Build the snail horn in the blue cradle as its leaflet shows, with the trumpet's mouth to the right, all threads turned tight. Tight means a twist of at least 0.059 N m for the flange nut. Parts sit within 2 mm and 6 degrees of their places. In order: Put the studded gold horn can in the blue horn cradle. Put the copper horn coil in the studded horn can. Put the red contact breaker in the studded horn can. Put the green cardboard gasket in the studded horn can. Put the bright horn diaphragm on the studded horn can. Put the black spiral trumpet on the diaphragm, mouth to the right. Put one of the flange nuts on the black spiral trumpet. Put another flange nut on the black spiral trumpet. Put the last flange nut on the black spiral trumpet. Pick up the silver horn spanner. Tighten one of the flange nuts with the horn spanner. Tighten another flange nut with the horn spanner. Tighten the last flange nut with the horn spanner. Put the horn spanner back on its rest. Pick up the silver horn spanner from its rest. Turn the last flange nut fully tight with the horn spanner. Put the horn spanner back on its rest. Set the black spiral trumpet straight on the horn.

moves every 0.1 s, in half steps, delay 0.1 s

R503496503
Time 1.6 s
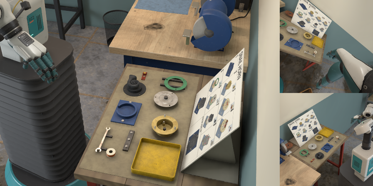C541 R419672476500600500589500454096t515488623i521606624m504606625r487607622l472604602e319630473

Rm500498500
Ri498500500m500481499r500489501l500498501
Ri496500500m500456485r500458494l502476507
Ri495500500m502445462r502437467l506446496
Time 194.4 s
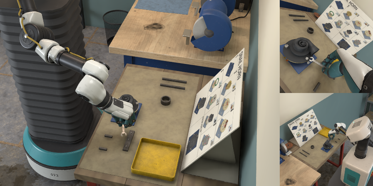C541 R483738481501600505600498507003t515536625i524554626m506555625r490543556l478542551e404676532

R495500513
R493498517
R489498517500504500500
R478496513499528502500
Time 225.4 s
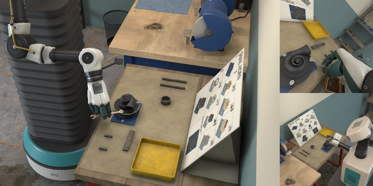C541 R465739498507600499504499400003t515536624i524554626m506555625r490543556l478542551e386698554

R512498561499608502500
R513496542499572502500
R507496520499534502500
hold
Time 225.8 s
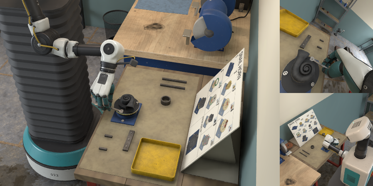C541 R467739506506600496455499411003t515536624i524554626m506555625r490543556l478542551e403700565

hold
hold
R488494502500496500500
R477492497500484500500
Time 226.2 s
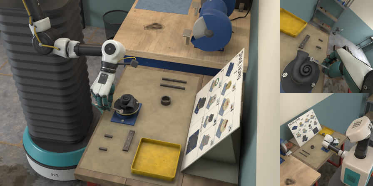C541 R467739506505600496455499411003t515536624i524554626m506555625r490543556l478542551e403700565

R469492470500446500500
R475492440500406500500
R491492421500378500500
R510492422500374500500
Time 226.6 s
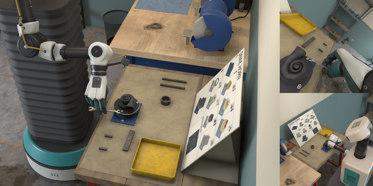C541 R462738499506600498493499400003t515536624i524554626m506555625r490543556l478542551e389700558

R527494440501388498500
R533492455499410497500
R526492478499446497500
R512494492
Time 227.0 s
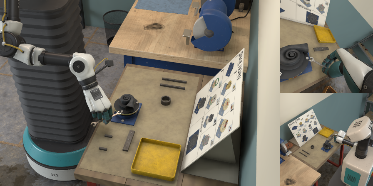C541 R466738488505600503557500418003t515536624i524554626m506555625r490543556l478542551e375688539

hold
hold
R500496500
R501498503i499493497m500496499
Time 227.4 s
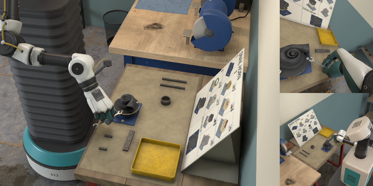C541 R467738487506600503561499421003t515536624i524554626m506555625r490543556l478542551e375687538

R504502510500504500500
R506504517499506502500
R510502519
R501498524500522500500
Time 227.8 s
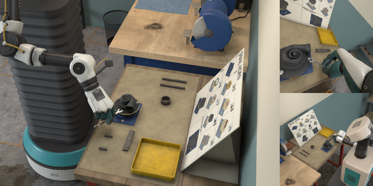C541 R468739489505600503559499419003t515536624i524553625m507556626r490543556l478542551e376688539

R488498536500560500500
R480498550500594500500
R484496560500610500500t503511496i498495498m499494497
R496496563499612502500
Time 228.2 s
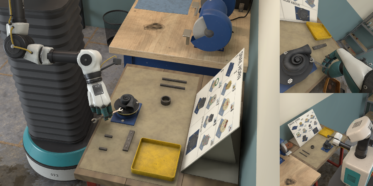C541 R465739497507600500514499401003t515536624i524554625m506556626r490543556l478542551e384697552

R507498563499614502500
R512498550499590502500
R510496530499552502500
hold
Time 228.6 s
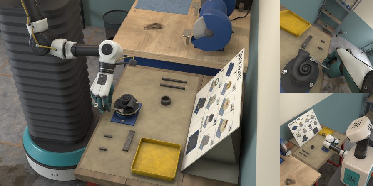C541 R467739505506600496459499409003t516537624i524554626m506555625r490543556l478542551e400700563

hold
hold
hold
hold
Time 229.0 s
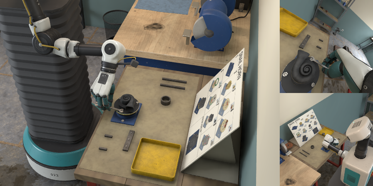C541 R467739506505600496456499410003t516537624i524554626m506555625r490543556l478542551e403700565

hold
Rt501510497m500496498
hold
hold
R488494502500498500500
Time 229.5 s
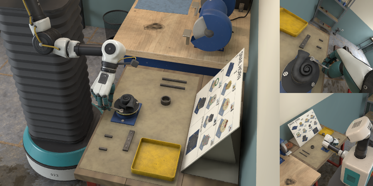C541 R467739506505600496456499410003t515536624i524554626m506555625r490543556l478542551e403700565

R477492497500486500500
R469492470500448500500
R474492442500406500500
R490492423500378500500
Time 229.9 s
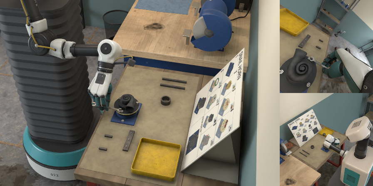C541 R464738504505600497467499406003t515536624i524554626m506555625r490543556l478542551e396701562

R510492422500372500500
R527492438499386497500
R533492455499410497500
R526494478499448497500
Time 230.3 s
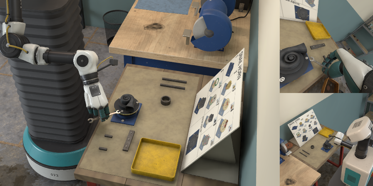C541 R465738489505600502549499413003t515536624i524554626m506555625r490543556l478542551e375688539

R512494492499476497500
hold
hold
hold
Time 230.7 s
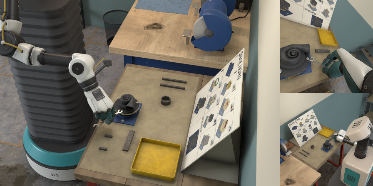C541 R467737487505600503562499422003t515536624i524554626m506555625r490543556l478542551e375686537

R497498503496510505500
R495500507493518508500
R496500509493516506500
R498498506
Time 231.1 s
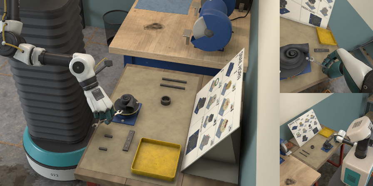C541 R466738487503600500557498418003t515536624i524554626m506555625r490543556l478542551e377689540

hold
hold
hold
hold
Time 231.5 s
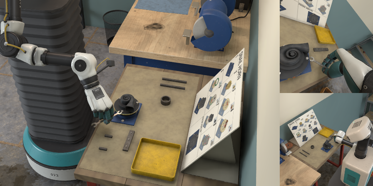C541 R466738488503600499556498417003t515536624i524554626m506555625r490543556l478542551e377689540

R506500507499498502500
R511502511499496502500
R514504514499496502500
R510500517499502502500
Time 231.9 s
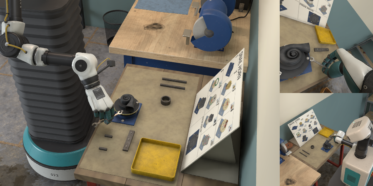C541 R467738488502600499556498417003t515536624i524554626m506555625r490543556l478542551e378690541

R498498525500532500500
R488496536500562500500
R485498543500584500500
R489496548500584500500t501510497m499494497
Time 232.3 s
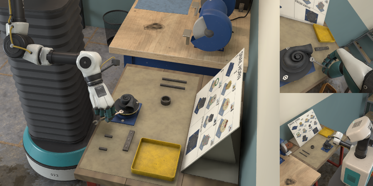C541 R467739492501600499542498409003t515536624i524554626m506555625r490543556l478542551e381694547

R497496535500558500500
R500496517499528502500
hold
hold
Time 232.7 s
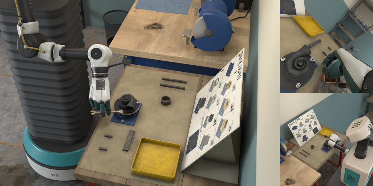C541 R465738498501600498503498400003t514536624i524554626m505555625r490543556l478542551e390699556

hold
R501496518500526500500
R502496533500554500500
R508496544500574500500
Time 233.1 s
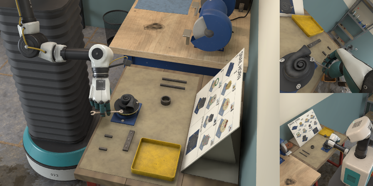C541 R465739499500600498493498400003t514536624i524554625m505555625r490543556l478542551e395700559

R513496542500574500500
R512496529500550500500
hold
hold
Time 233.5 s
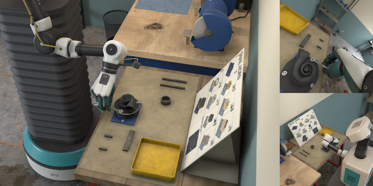C541 R467739506499600498456498410003t514536624i524554626m505555625r490543556l478542551e406699564

hold
hold
hold
R488494502500498500500
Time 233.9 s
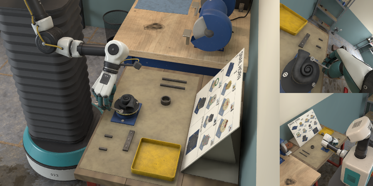C541 R467739506499600498455498411003t514536624i524554626m505555625r490543556l478542551e407699565

R475492497500486500500
R469492470500448500500
R475494440498406499500
R490494423498380499500
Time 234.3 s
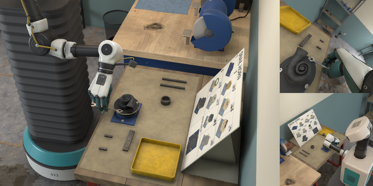C541 R463738501500600498482498402003t515536624i524554626m505555625r490543556l478542551e394700558

R507494423498374499500
R525492439500390500500
R532492457499410497500
R525492480499446497500
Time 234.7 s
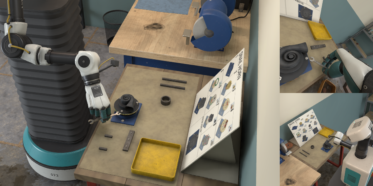C541 R465738489500600499546499411003t515536624i524554626m505555625r490543556l478542551e379693545

hold
R502498501
hold
Rm500496498
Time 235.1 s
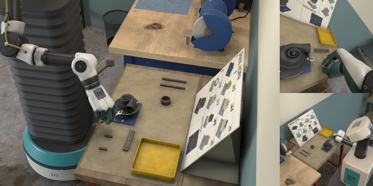C541 R467738487501600498561498420003t515536624i524554626m505555625r490543556l478542551e377689540

R499496502501500498500
R498498506503502497500
R499500508
R502504512503502499500
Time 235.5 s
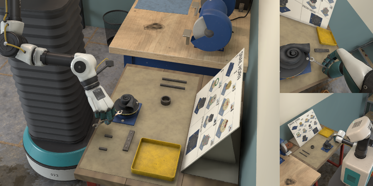C541 R467738487503600499560498420003t515536624i524554626m505555625r490543556l478542551e377689540

R506504513
R509502515
R504498523500522500500
R489498537502560501500
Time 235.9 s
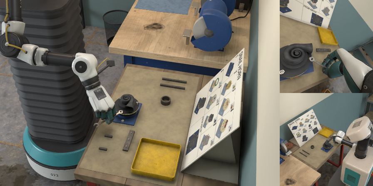C541 R468739489503600500559498419003t515536624i524554626m505555625r490543556l478542551e377690541

R481498548502594501500
R483496558500610500500
R496496563499614502500
R507498563499614502500
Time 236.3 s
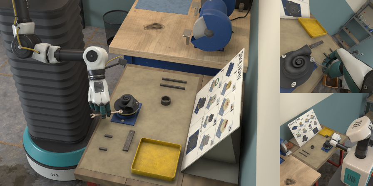C541 R465739499503600499496499400003t514536624i524554626m505555625r490543556l478542551e391699557

R514496551499592502500
R511496530499552502500
hold
hold
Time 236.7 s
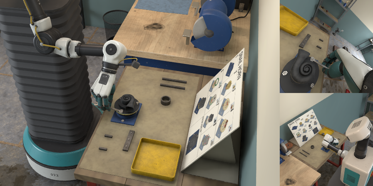C541 R467739506501600497456498410003t514537624i524554626m505555625r490543556l478542551e405699564

hold
R499498497500488500500
R494496493500480500500
R485494494500482500500
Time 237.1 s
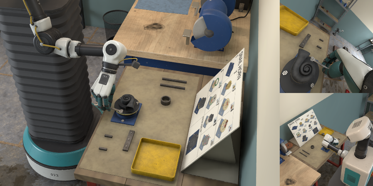C541 R467739505501600498459498409003t514537624i524554626m505555625r490543556l478542551e404699564

R477492493500484500500
R475494471500452500500
R480492442500408500500
R497492423500378500500
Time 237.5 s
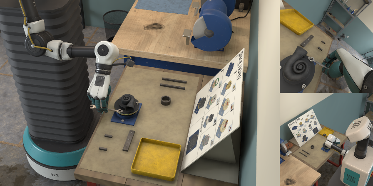C541 R463738501502600498481499402003t515536624i524554626m505555625r490543556l478542551e396700561

R514492424500374500500
R529494438499388497500
R534494460499410497500
R527494481499446497500
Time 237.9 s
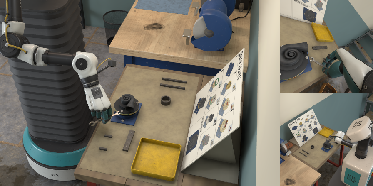C541 R466738487502600500559499419003t515536624i524554626m505555625r490543556l478542551e377689540

hold
hold
hold
hold
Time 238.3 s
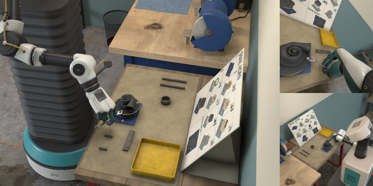C541 R468738486502600500567499426003t515536624i524554626m505555625r490543556l478542551e377687538

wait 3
R499498502
hold
hold
R501496503500502500500
R500498504500506500500
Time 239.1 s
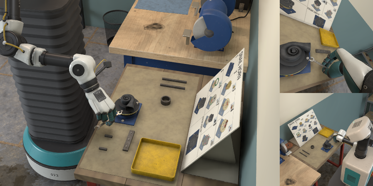C541 R468738486502600500567499426003t515536624i524554626m505555625r490543556l478542551e377687538

R503500508
R504502512
R507502514
R506500517500506500500
